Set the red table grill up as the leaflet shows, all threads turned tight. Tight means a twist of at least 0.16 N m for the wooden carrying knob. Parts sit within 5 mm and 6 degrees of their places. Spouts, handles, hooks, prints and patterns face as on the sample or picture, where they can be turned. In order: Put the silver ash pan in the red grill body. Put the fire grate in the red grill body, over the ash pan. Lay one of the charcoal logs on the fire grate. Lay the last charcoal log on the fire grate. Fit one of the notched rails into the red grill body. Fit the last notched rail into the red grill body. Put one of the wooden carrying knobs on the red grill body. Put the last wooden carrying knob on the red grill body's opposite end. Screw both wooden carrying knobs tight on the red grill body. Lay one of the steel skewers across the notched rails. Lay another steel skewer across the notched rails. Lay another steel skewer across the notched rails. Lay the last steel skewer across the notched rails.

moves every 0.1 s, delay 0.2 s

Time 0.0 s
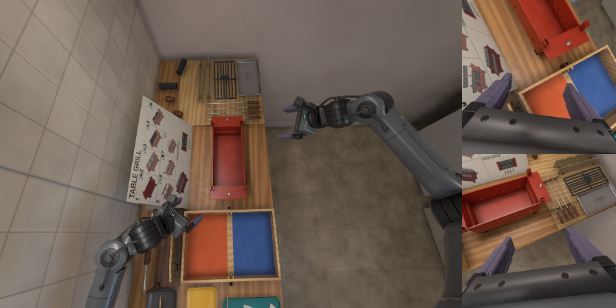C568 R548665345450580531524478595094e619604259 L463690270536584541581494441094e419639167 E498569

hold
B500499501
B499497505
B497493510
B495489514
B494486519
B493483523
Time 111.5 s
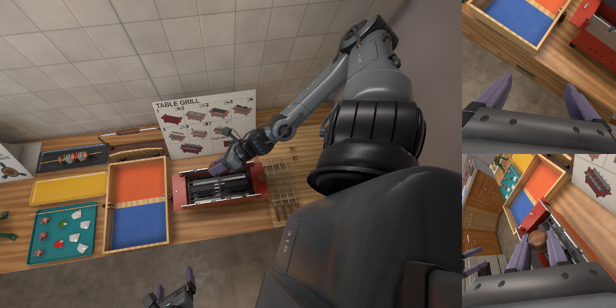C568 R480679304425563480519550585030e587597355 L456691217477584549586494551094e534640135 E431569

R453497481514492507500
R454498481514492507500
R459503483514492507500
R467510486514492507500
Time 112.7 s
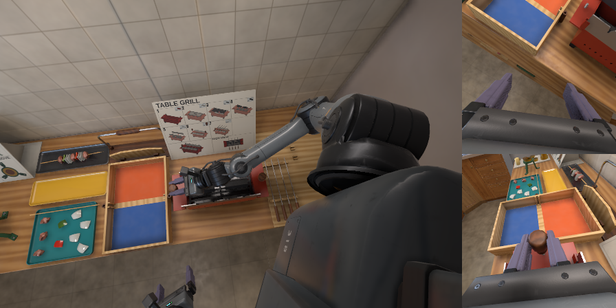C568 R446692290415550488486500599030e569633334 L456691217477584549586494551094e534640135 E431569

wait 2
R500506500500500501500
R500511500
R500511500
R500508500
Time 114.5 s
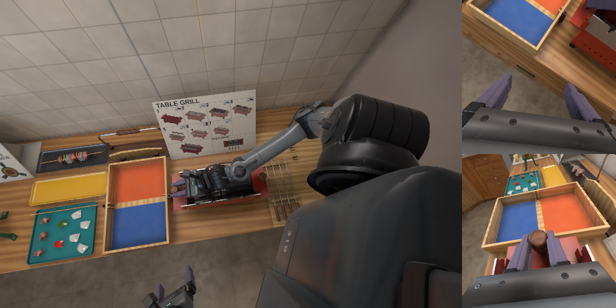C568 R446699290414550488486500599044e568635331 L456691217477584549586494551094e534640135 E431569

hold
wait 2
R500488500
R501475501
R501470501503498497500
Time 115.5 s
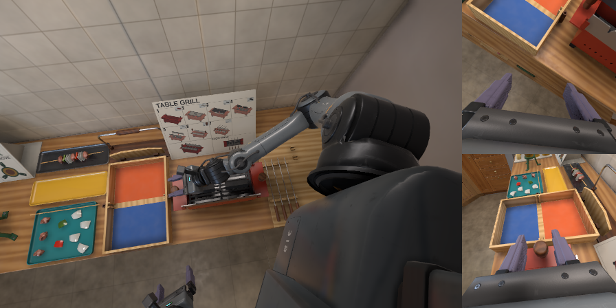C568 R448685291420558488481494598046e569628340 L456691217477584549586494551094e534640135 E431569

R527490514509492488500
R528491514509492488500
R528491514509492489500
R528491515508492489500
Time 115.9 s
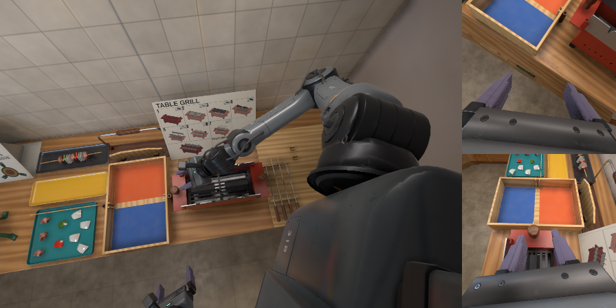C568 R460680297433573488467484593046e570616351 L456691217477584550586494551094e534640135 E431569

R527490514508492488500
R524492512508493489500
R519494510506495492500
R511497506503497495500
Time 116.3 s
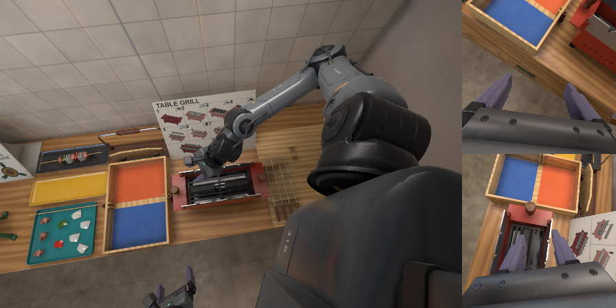C568 R471676303447584492454479586046e569606357 L456691217477584550586494551094e534640135 E431569

hold
hold
hold
hold
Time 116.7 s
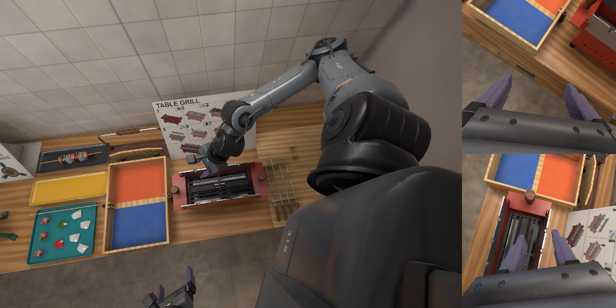C568 R474675305451587493451479584046e568604358 L456691217477584549586494551094e534640135 E431569

hold
B499502495
B494509482
B487517465
B481524450
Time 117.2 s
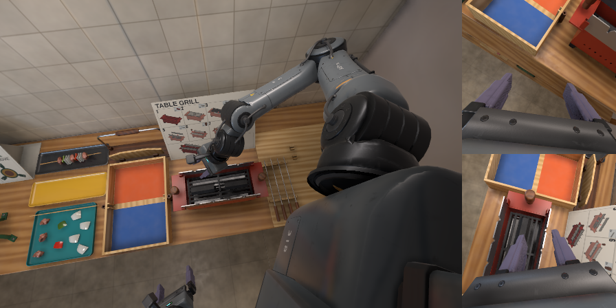C568 R476675305450587494452479585046e571604356 L456691217478584550587494549094e533640134 E431569

B479527442
B479527442
B482524450
R500500500 B487518463
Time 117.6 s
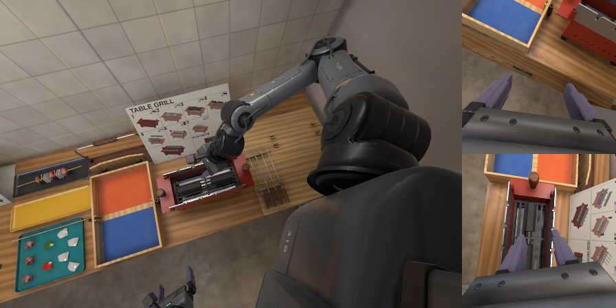C568 R470675302450587495456479587046e566604350 L447691215480584551589494546094e520640130 E431569

B493509480
hold
hold
hold
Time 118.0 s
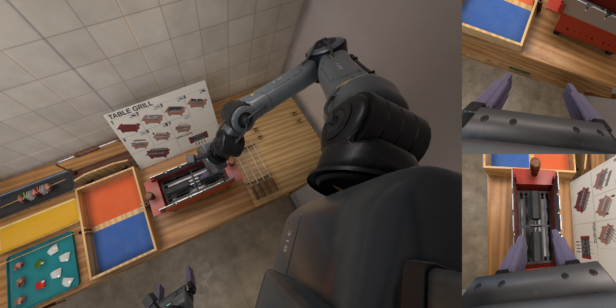C569 R471675300451587492449479584046e564604355 L455691212476584549585494553094e534640132 E431569

hold
hold
Le497499496
Le487496483
Le476492470
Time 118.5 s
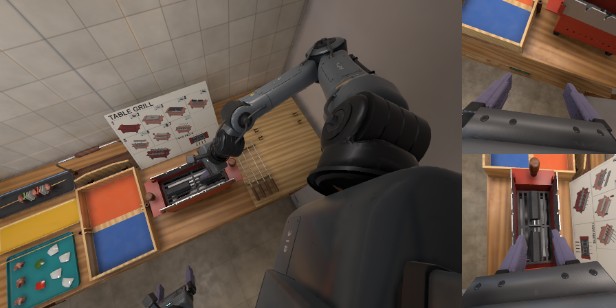C569 R471675300451587492449479584046e564604355 L455691212476584549585494553094e533640131 E431569

Le471489467
Le469488469
Le467487471
Le466486474
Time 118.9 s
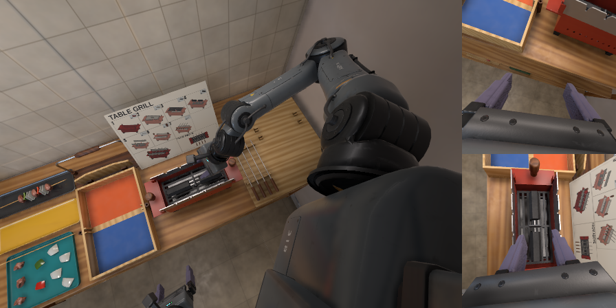C569 R471675300451587492449479584046e564604355 L455691212476584549585494553094e521636117 E431569

Le466485478
Le466484481
Le466484484
Le467484486
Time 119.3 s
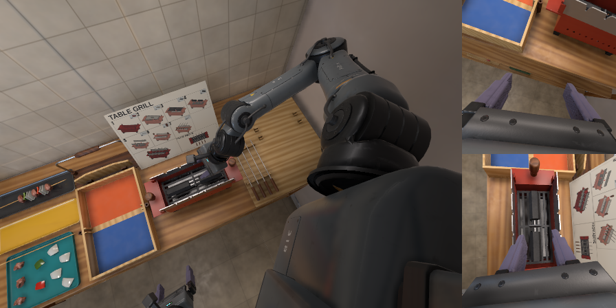C569 R471675300451587492449479584046e564604355 L455691212476584549585494553094e506629107 E431569

Le468484489
Le469485492
Le470485494
Le472486496
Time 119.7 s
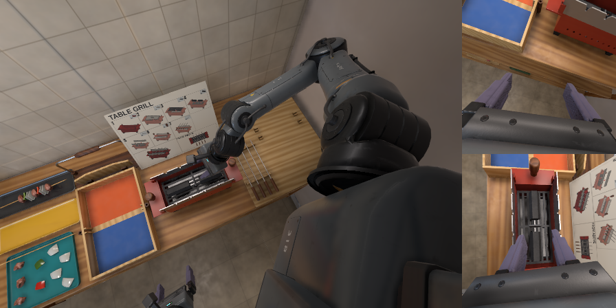C569 R471675300451587492449479584046e564604355 L455691212476584549585494553094e492622102 E431569

Le474486498
Le476487499
Le477487500
Le478488501
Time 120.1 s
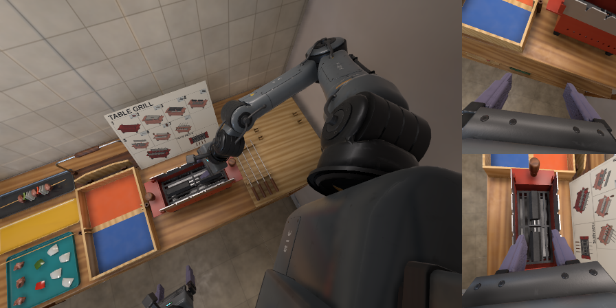C569 R471675300451587492449479584046e564604355 L455691212476584549585494553094e480616101 E431569

Le480489502
Le481489503
Le482489503
Le482490504
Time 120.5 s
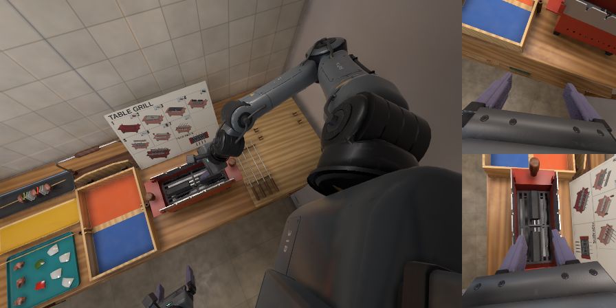C569 R471675300451587492449479584046e564604355 L455691212476584549585494553094e471611101 E431569

Le483491504
Le484491505
Le484490505
Le484490506
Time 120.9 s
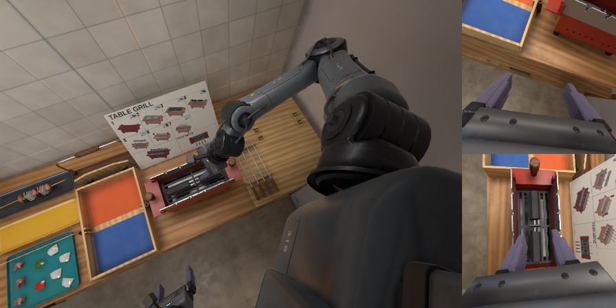C569 R471675300451587492449479584046e564604355 L455691212476584549585494553094e463607103 E431569

Le485491506
Le485491507
Le485491508
Le485490508
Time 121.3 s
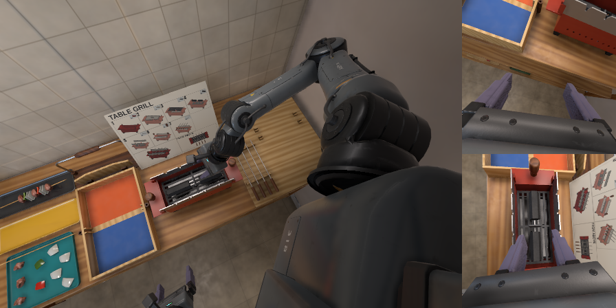C569 R471675300451587492449479584046e564604355 L455691212476584549585494553094e457602106 E431569

Le485490509
R501497500501498498500 L497500505499498498460e483494514
R504490501503495495500 L492501517498493495460e479502523
R509490505504493492500 L487501527497489493460
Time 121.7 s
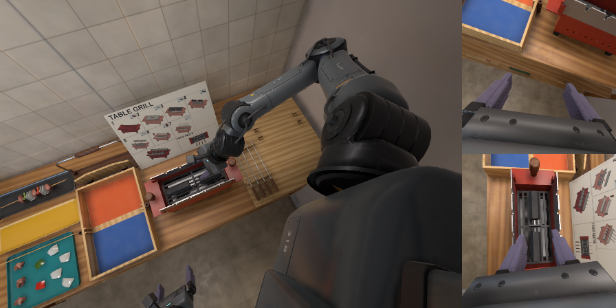C569 R471675300451587492449479583046e563604355 L455691212476584549585493553094e449599110 E431569

R517500509505492489500 L484500533495487491460
R523511511505491488500 L482500535494486490472
R526518514504490488500 L481500535495485491500
R529522515504489487500 L482501536495484491500
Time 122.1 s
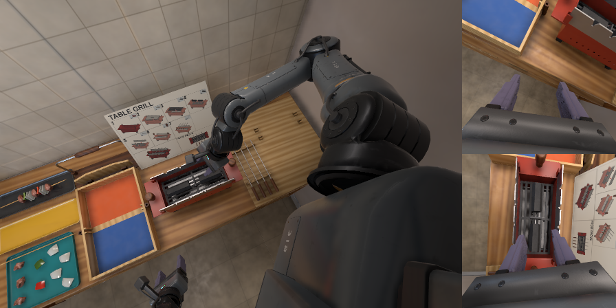C569 R477673302464593493437481576046e558604356 L448691224478589540573488567054e438603128 E431569

R529522515505490487500 L482501536494484490500
R528521515505490488500 L481500535494484491500
R529522514504489488500e498498501 L482500535494484492500
R527520513504491488500e494495504 L483501535494484492500
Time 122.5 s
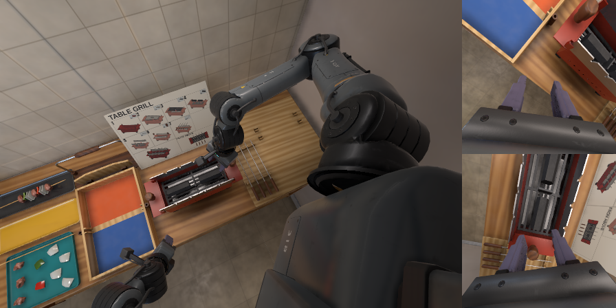C569 R489683309483598496423490563046e558603356 L440691240483594529553484583047e432607152 E431569

R521516512503493491500e493495503 L482500536494484493500
R514511508502495494500e496497502 L482500535493484493500
R508505503e498499500 L483500536493484493500
Re498499500 L481499536494484494500
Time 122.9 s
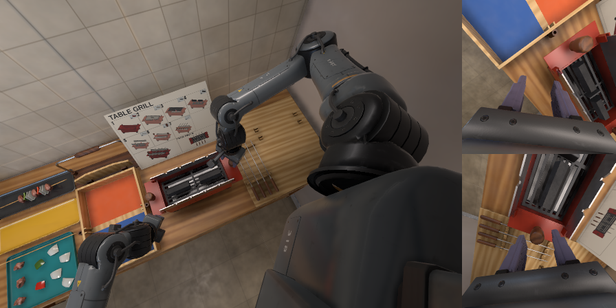C569 R500691314499600499415499553046e556601358 L432692256489598516529487595047e432607177 E431569

R500500500 L482500535493484495500
L484501532493485495500e520480562
L486500527495487496500e523478557
L488499518497491498500
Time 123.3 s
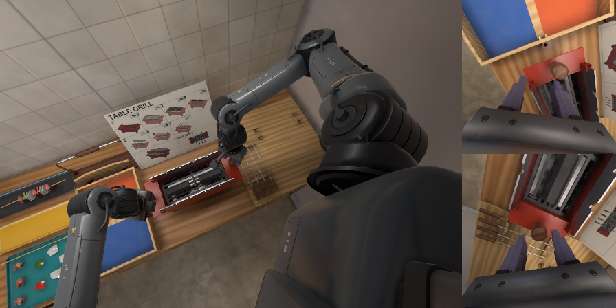C569 R501691315500600500414500552046e556600358 L424692272497600504504496600047e439601204 E431569

hold
L498501500
hold
hold
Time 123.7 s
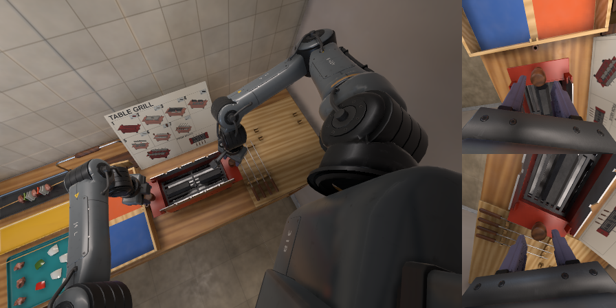C569 R501692315500600500414500552046e556601358 L421692279500600500494500600047e445598215 E431569

R500510500 L499510499
R500519500 L499519499
R500522500 L500522499
R499518501501499500500 L499519501500496500500
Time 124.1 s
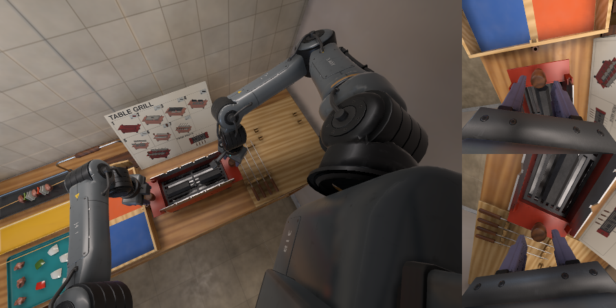C569 R501695315500600500414500552046e556603357 L420695278500600500494500600047e447599216 E431569

R500511500500497500500 L499511501500479500500
R500503500500496500500 L500503500500461500500
R499500500500495500500 L499500499500452500500
R499500500500495500500 L499500500500451500500
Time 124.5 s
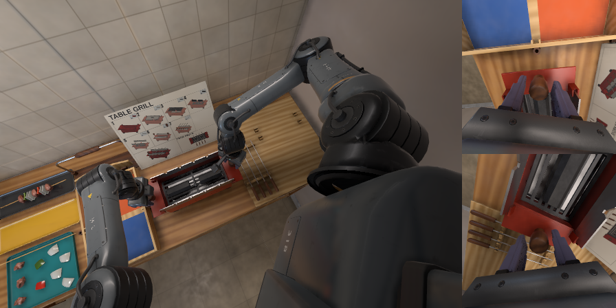C569 R501701315500600500413500549046e556605356 L420701279500600500471500596047e451602220 E431569

R501500500500495500500 L500500500500451500500
R500499500500495500500 L500500501500451500500
R500499500500496500500 L500500500500451500500
R500500500500495500500 L501500500500451500500
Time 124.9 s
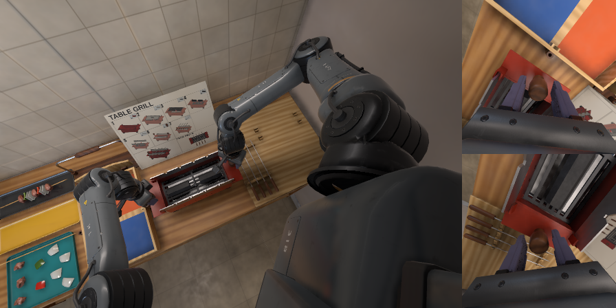C569 R501701315500600500409500542046e556605356 L420701278500600500413500550047e451604218 E431569

R500500500500495500500 L500500500500451500500
R500500500500495500500 L500500499500451500500
R500500500500495500500 L500500500500451500500
R500500500500495500500 L500500500500451500500
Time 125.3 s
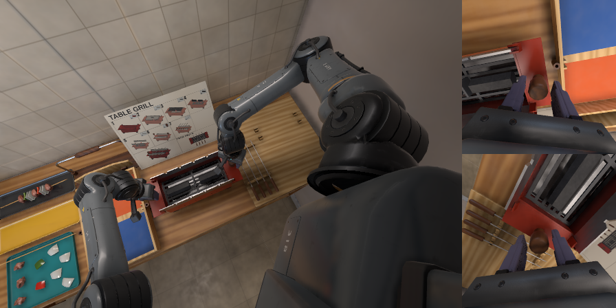C569 R501701315500600500406500535046e556604356 L420701278500600500403500476047e451607216 E431569

R500500500500495500500 L500500500500452500500
R500500500500496500500 L500500500500451500500e501504498
R500500500500496500500 L500500500500451500500
R500500500500495500500 L500500501500455500500
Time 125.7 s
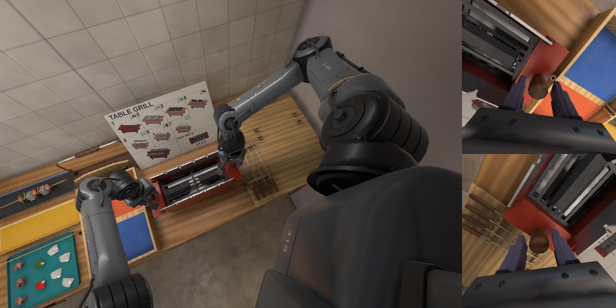C569 R501701315500600500404500528046e555604356 L420701278500600500446500416047e451609214 E431569

L500501500500472500500
hold
hold
R500500500500500500460 L500500500500500500460
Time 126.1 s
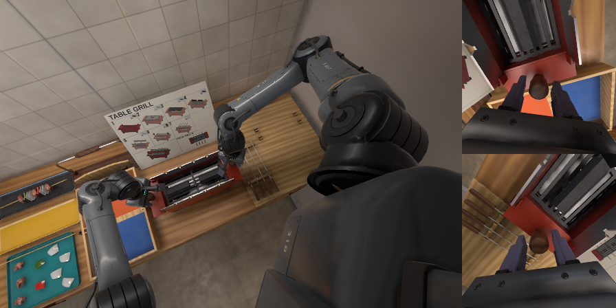C569 R501701315500600500403500523046e555604356 L420701278500600500496500400047e452611213 E431569

R500500500500500500460 L500500500500500500460
R500500500500500500460 L500500500500500500460
R500500500500500500460 L500499500500500500460
R500500500500500500469 L500500500500500500469
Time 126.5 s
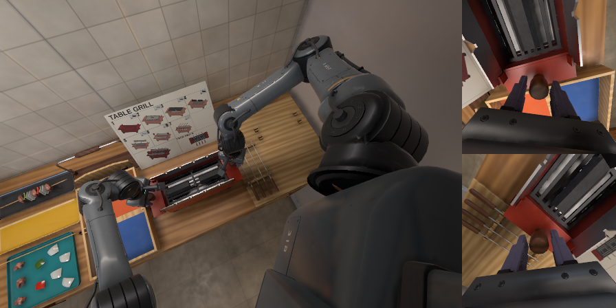C569 R501701315500600500403500523031e555604356 L420701279500600500497500400031e452611213 E431569

hold
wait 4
R500500500500522500500 L500500500500522500500
R500500500500544500500 L500500500500544500500
R500500500500551500500 L500500499500551500500
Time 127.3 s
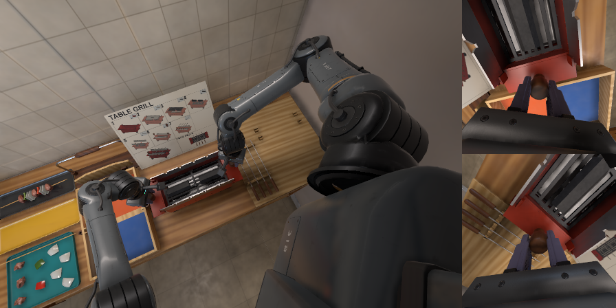C569 R501701315500600500404500528030e555605356 L420701279500600500492500400031e452610214 E431569

R500500500500551500500 L500500499500552500500
R500500500500551500500 L500500499500552500500
R500500500501552500500 L500500499500551500500
R500500500501552500500 L499500499499551500500
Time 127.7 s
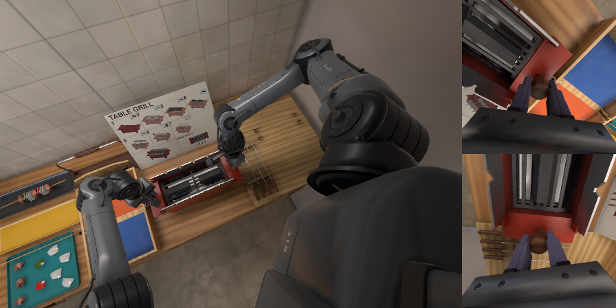C569 R501701315500600500451500587030e557606355 L420701279500600500424500435031e451608215 E431569

R500500500500551500500 L499500498499552500500
R500500500500551500500 L499500498500551500500
R500500500501552500500 L499500498500551500500
R500500500501552500500 L498500498499552501500
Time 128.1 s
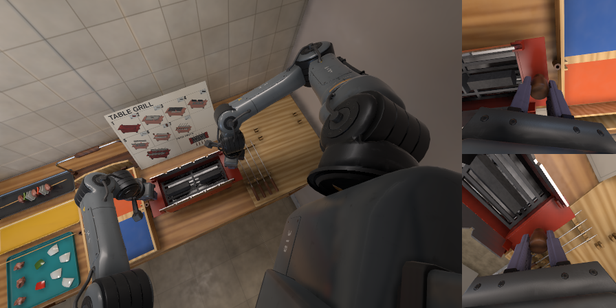C569 R501701315500600500528500596030e558608354 L420702279500600500400500509031e451605217 E431569

R500500500500551500500 L498500498499551501500
R500500501500551500500 L498500499499551501500
R500500500500552500500 L498500499500552501500
R500500500500552500500 L497500499500551501500
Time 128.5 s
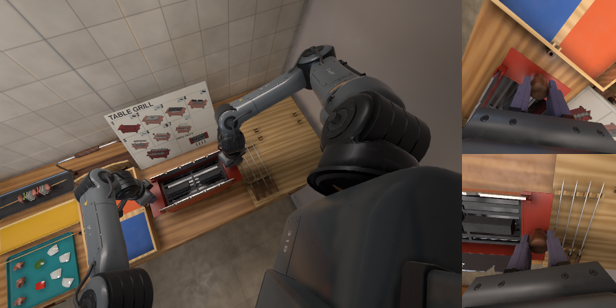C569 R501701315500600500588500547030e559609353 L421702279501600500437500577031e452603219 E431569

R500500500500552499500 L497500499500551501500
R500500500500551499500 L497500499500551501500
R500500500500551500500e500501500 L497500500500552501500
R500500500500552500500 L497500500500552501500
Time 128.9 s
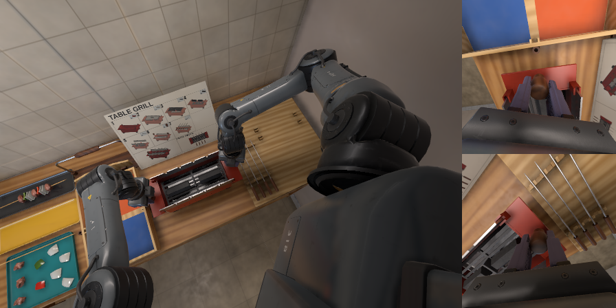C569 R500701315500600500595500470030e561611352 L421702278501600500511500599031e452601220 E431569

R500500500500552499500e499501500 L497500500500551501500
R500500500500552500500 L497500500501551501500e493492499
R500500500500551500500e499499500 L498500501501551501500
R500500500500551500500e497498502 L498500501500552501500
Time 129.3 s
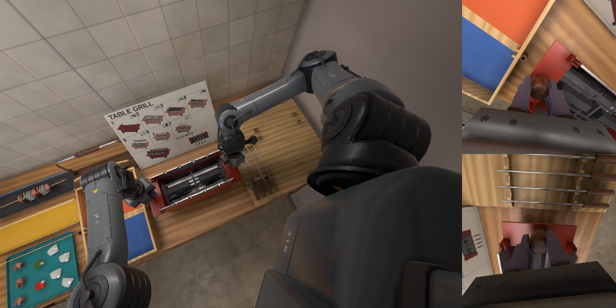C569 R500701315500600500545500411030e561611352 L421701278501600500578500562031e450598221 E431569

R500500500500552500500 L498500501500552501500
R500500500500552500500 L498500501501551500500
R500500500500548500510 L499500501500547500510
R500500500500529500500 L499500501500529500500
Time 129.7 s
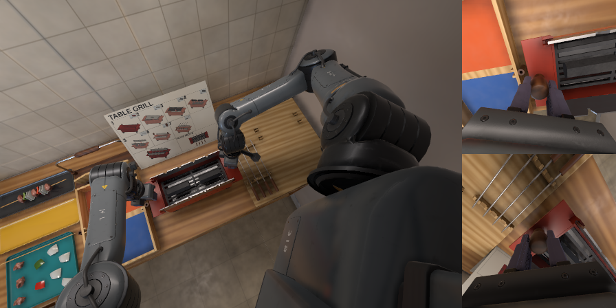C569 R501701315500600500468500405030e561611352 L420701278500600500599500487030e448594221 E431569

R500500500500510500500 L499500501500510500500
hold
hold
L501500500500500500500
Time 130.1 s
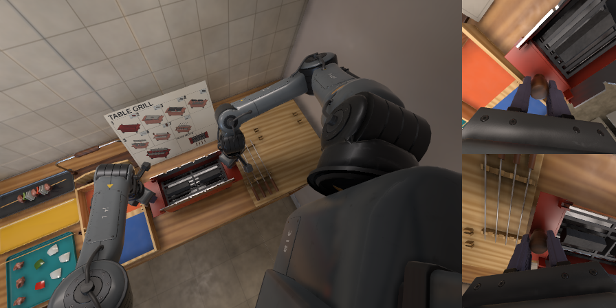C569 R501701315500600500436500423031e561612351 L420701278500600499588500453037e448593222 E431569

R500500500500496500500 L501500500500496500500
R500500500500478500500 L500500500501478500500
R500500501500458500500 L500500500501459500500
R500500501500450500500 L500500500500450500500
